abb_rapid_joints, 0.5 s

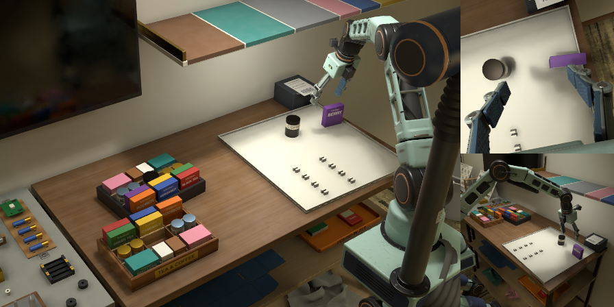R joints 25 41 -7 74 16 48 -36, 641 -295 153, 33 -3 -94, -4 -100 2, 96. Torso joints 251. Base. Camera -628 1072 1163, 66 -50 -56, -59 -81 3
MoveAbsJ [24.9,41.1,-6.6,74.3,16.3,48.1,-36.3], vmax, fine, tool0;
g_MoveTo 95.8;
Set_torso [251.3];
Set_base [0.0,0.0,0.0];

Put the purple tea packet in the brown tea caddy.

MoveAbsJ [28.2,48.5,-8.4,64.1,17.6,49.7,-32.0], vmax, fine, tool0;
